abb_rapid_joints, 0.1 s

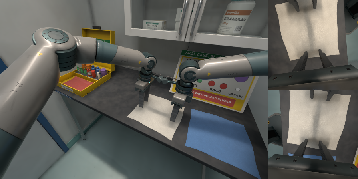R joints 116 45 -117 121 -79 74 15, 515 -231 29, 1 0 -100, 82 -57 0, 51. L joints 109 1 -114 79 -65 72 125, 621 -80 28, 0 0 -100, -82 57 0, 50. Torso joints 537. Base. Head -2 36. Camera 143 -5 478, 81 -3 -59, -4 -100 0
T_ROB_R: MoveAbsJ [115.5,45.3,-117.2,121.0,-79.3,73.8,15.1], vmax, fine, tool0;
T_ROB_R: g_MoveTo 51.2;
T_ROB_L: MoveAbsJ [109.5,0.8,-114.2,79.1,-65.3,71.7,125.1], vmax, fine, tool0;
T_ROB_L: g_MoveTo 49.7;
Set_torso [537.3];
Set_base [0.0,0.0,0.0];
Set_head [-2.1,36.0];

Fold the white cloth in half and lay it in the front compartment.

T_ROB_R: MoveAbsJ [114.5,45.4,-117.8,121.2,-80.6,72.9,15.4], vmax, fine, tool0;
T_ROB_L: MoveAbsJ [108.6,0.6,-114.7,79.2,-66.0,70.8,125.4], vmax, fine, tool0;
